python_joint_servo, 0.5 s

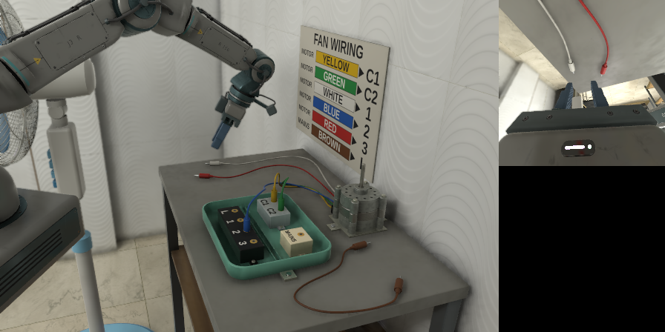R joints 25 62 -15 61 31 83 30, 596 -255 81, -14 45 -88, -97 -26 2, 34. Torso joints 552. Base. Camera -452 -597 491, 89 22 -40, 24 -97 0
arm.servo_j([0.431, 1.085, -0.268, 1.059, 0.538, 1.455, 0.524])
arm.gripper.move(0.034)
torso.move(0.552)
base.move(0.000, 0.000, 0.000)

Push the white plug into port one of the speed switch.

arm.servo_j([0.516, 1.349, -0.186, 0.703, 0.607, 1.675, 0.589])
